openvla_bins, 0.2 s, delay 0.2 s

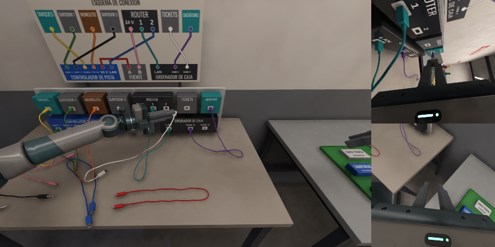R 549 58 506, -33 39 86, 82 -34 47, 30. L -62 -44 697, 87 -21 45, 11 -80 -59, 9. Base. Head 0 36. Camera 589, 0 -81 -59

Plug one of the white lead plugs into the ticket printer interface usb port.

128 128 128 128 128 128 59 135 123 142 128 128 126 0 128 128 128 128 128
